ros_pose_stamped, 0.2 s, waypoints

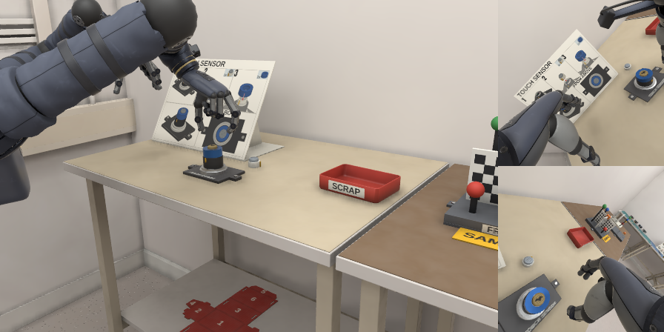R 535 -136 989, -1 0 -100, 59 -81 0, 61, tips 15 9 125, 24 85 125, 6 85 125, -10 40 66, -21 39 60. L 458 146 1062, 0 0 -100, -100 0 0, 96, tips 15 12 123, 21 -106 124, 4 -106 125, -13 -107 122, -28 -104 102. Base. Camera 30 -1017 1209, 53 79 -30, 82 -57 -3
right_pose: {position: {x: 0.5348, y: -0.1362, z: 0.9888}, orientation: {x: 0.951, y: 0.308, z: -0.004, w: 0.001}}
right_gripper: {position: 0.0612}
right_thumb: {thumb_x: 0.0151, thumb_y: 0.0089, thumb_z: 0.1246}
right_index: {index_x: 0.0236, index_y: 0.0852, index_z: 0.1255}
right_middle: {middle_x: 0.0061, middle_y: 0.0850, middle_z: 0.1252}
right_ring: {ring_x: -0.0096, ring_y: 0.0399, ring_z: 0.0662}
right_little: {little_x: -0.0212, little_y: 0.0392, little_z: 0.0595}
left_pose: {position: {x: 0.4583, y: 0.1457, z: 1.0619}, orientation: {x: 0.708, y: -0.707, z: 0.001, w: 0.000}}
left_gripper: {position: 0.0960}
left_thumb: {thumb_x: 0.0151, thumb_y: 0.0120, thumb_z: 0.1231}
left_index: {index_x: 0.0211, index_y: -0.1057, index_z: 0.1242}
left_middle: {middle_x: 0.0040, middle_y: -0.1062, middle_z: 0.1253}
left_ring: {ring_x: -0.0125, ring_y: -0.1069, ring_z: 0.1215}
left_little: {little_x: -0.0281, little_y: -0.1044, little_z: 0.1022}
base: {forward: 0.0000, left: 0.0000, turn_left: 0.000}

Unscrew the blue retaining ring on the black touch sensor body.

right_pose: {position: {x: 0.5471, y: -0.1040, z: 0.9777}, orientation: {x: 0.961, y: 0.275, z: 0.002, w: -0.001}}
right_gripper: {position: 0.0614}
right_thumb: {thumb_x: 0.0152, thumb_y: 0.0086, thumb_z: 0.1246}
right_index: {index_x: 0.0234, index_y: 0.0856, index_z: 0.1255}
right_middle: {middle_x: 0.0060, middle_y: 0.0852, middle_z: 0.1259}
right_ring: {ring_x: -0.0097, ring_y: 0.0399, ring_z: 0.0663}
right_little: {little_x: -0.0210, little_y: 0.0393, little_z: 0.0596}
left_pose: {position: {x: 0.4580, y: 0.1442, z: 1.0624}, orientation: {x: 0.707, y: -0.707, z: 0.000, w: 0.000}}
